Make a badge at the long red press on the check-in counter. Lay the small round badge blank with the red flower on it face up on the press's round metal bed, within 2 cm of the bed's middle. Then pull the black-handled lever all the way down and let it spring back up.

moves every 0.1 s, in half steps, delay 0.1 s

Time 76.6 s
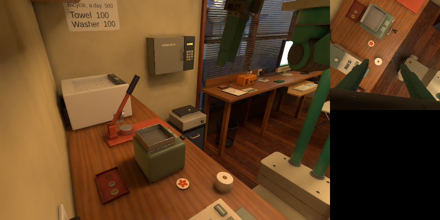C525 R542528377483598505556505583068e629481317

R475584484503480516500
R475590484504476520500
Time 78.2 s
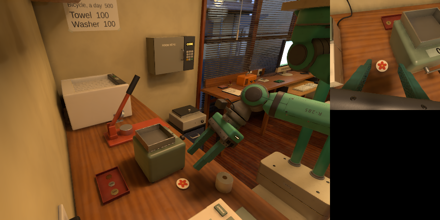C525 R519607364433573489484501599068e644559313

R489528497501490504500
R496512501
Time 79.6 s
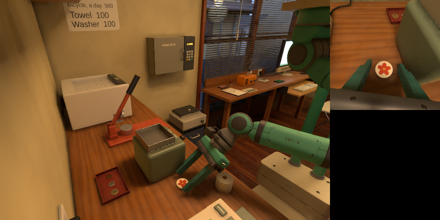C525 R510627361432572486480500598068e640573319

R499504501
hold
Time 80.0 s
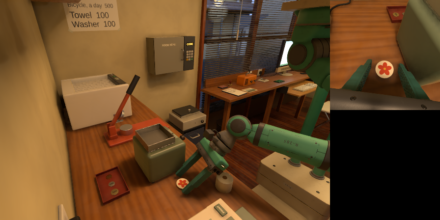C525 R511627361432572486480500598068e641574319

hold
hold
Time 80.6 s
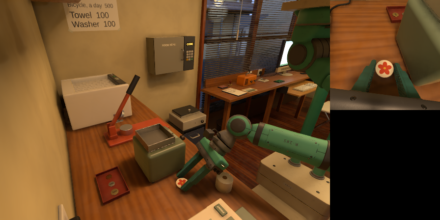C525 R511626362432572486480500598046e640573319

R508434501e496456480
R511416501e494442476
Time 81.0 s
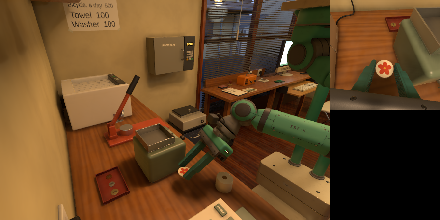C525 R513608362432572486481500598046e639562314

R512392511500510503500e506424476
R511394512500510503500e503422479
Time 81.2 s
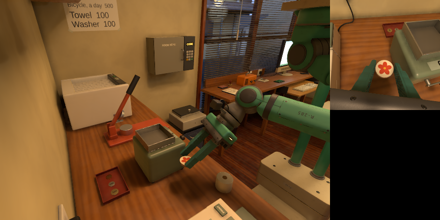C525 R514597364431571489485500599046e640554312

R503398524501510501500e487426482
R493406538501508501500e465434488
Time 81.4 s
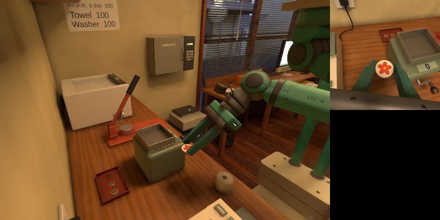C525 R515585366430571492488500599046e639545310

R481426563500506503500e427450493
R470450583e392466502
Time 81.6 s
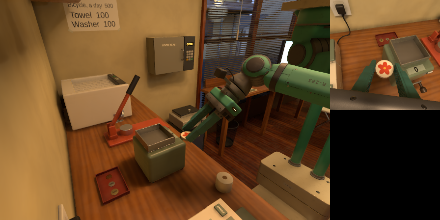C525 R513577372429570494490500600046e632539309

R460474594e367480513
R457490599500500500500
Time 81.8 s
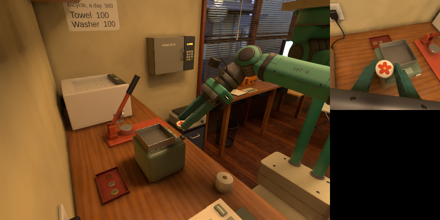C525 R510574380429570494491500600046e625538309

R456496601
R456496601
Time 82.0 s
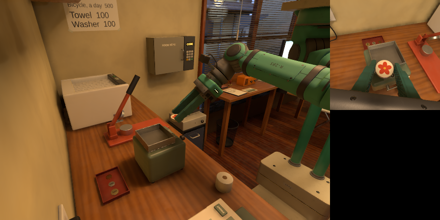C525 R504573393429570494491500600046e601536314

R456498598e369490555
R453500598e376490562
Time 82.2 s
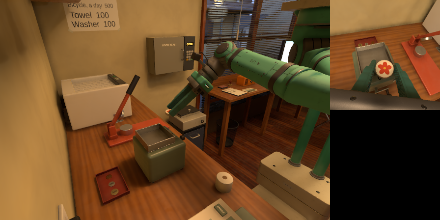C525 R500573404429570493490500600046e587535320

R448508595e387498568
R442516591e396506573
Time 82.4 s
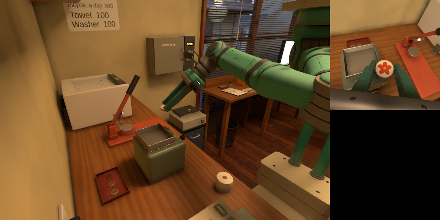C525 R494573414429570493491500600046e575535328

R438524584e411512571
R433532578501504501500e427518568
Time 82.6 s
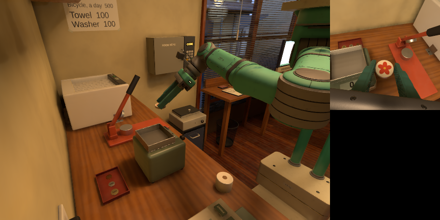C525 R489575421429570493491500600046e569535332

R428542567500508503500
R424550556501510504500
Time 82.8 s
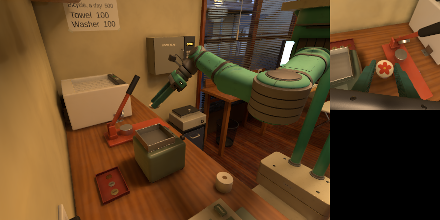C525 R479580431429570495493500600046e558538342

R422560545501512504500
R423566534501512504500
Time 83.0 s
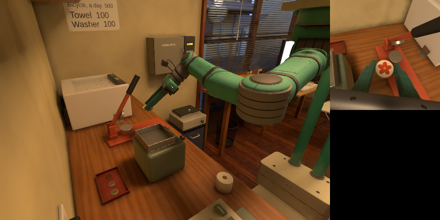C525 R471587437428569498497500600046e554542347

R424570522501512504500
R424570514501514504500e495532518
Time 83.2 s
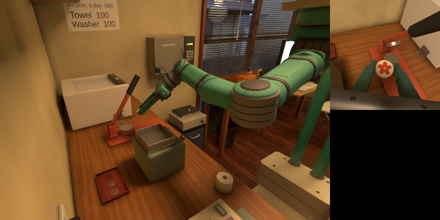C525 R462594439427569501501500600046e553547350

R433566509501512504500e496528514
R443560502500510503500
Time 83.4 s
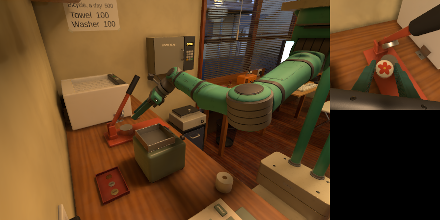C525 R455602442427568504506500600046e552549353

R455548497500508503500
R466534495
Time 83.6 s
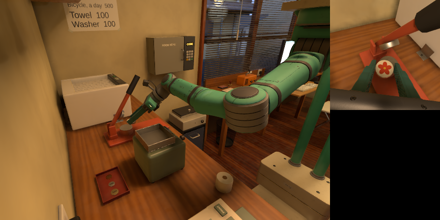C525 R450607442426567506509500600046e551552354

R482516495
hold
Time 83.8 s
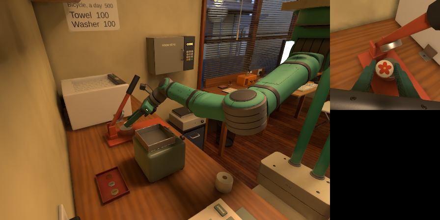C525 R448610441426567507509500600046e551553355

hold
hold
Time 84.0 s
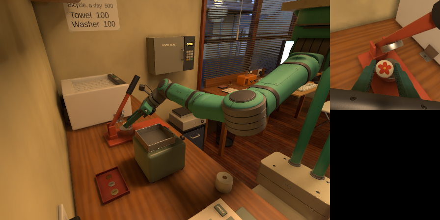C525 R448609441426567507509500600046e552553354

R500500503500502500500
hold
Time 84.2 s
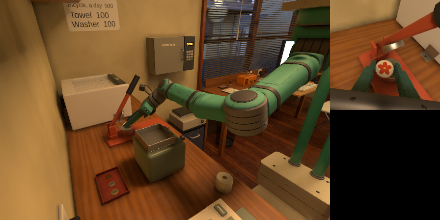C525 R448609441426567507509500600046e552553354

R495502507
R486508518
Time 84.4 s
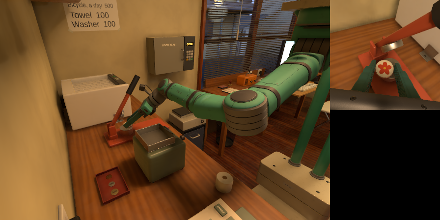C525 R447610441426567507510500600046e552553355

R483512523
R485514519
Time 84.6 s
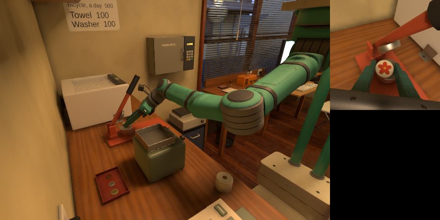C525 R445611444426567507510500600046e550554357

R489516512
R493518507
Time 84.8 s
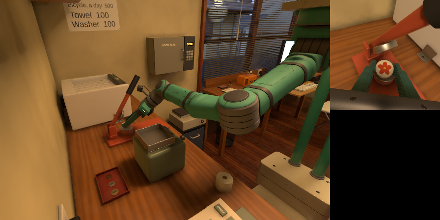C525 R444613446426567507510500600046e549555359

R496514504
hold
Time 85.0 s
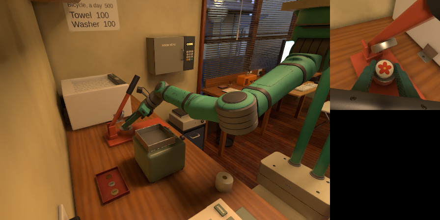C525 R444615446426567507510500600046e549557360

hold
hold
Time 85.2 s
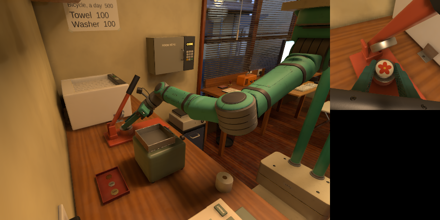C525 R444615446426567507510500600046e549557360

R500500500500500500517
hold
hold
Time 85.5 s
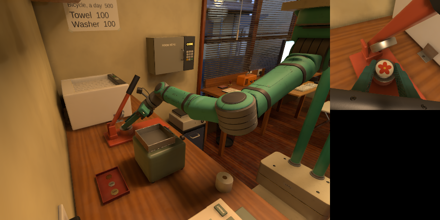C525 R444615446426567507510500600063e549557360

hold
R509494498e500492494
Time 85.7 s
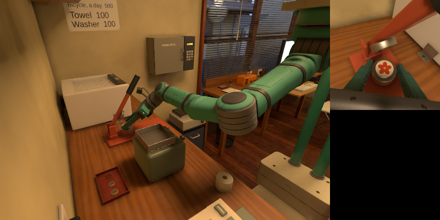C525 R444615446426567507510500600063e549557360

R521486497e505488488
R536472495500498500500e508486479
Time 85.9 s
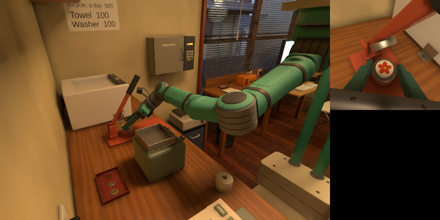C525 R445614446426567507510500600063e549555359

R546456494
R547440490500490497500
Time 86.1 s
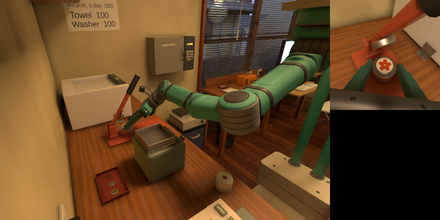C525 R449610446426567507509500600063e550554356

R542430487501478492500
R536422487501470489500
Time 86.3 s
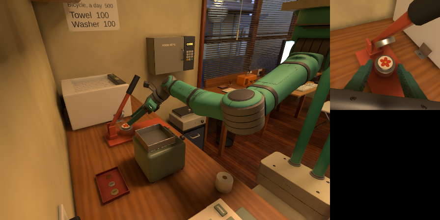C525 R454603444426568503504499600063e550551356

R536414484499468490500e472448522
R535416485501470492500e473446524
